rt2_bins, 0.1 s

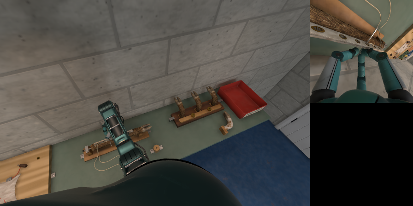R 336 380 98, -33 41 -85, -58 62 53, 5, tips 0 -15 154, 7 4 152, -7 4 153. Base. Head 17 54. Camera 100 22 860, 56 17 -81, 30 -96 0

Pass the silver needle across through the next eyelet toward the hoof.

0 128 128 128 128 128 128 254 128 129 128 128 128 128 128 128 128 128 128 128 128 128
